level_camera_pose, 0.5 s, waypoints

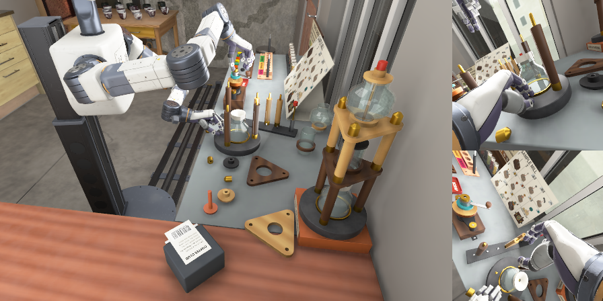R 53 414 1092, 0 100 -1, 92 0 40, 39, tips 15 20 125, 24 74 125, 6 74 125, -10 40 66, -21 39 60. L -31 662 990, 61 77 -17, -79 58 -20, 3, tips 15 -39 124, 24 -56 126, 6 -56 125, -10 -40 66, -22 -39 60. Base. Camera 710, 0 61 79, 100 0 0
R513604523500600499592500540039t500500500i500500500m500500500r500500500l500500500 L492666498561577483421558480003t500500500i500500500m500500500r500500500l500500500 B500500500

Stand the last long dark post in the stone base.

R504617541500600500548500588039 L492667498560578483420557480020t497517503i500500499r500500499
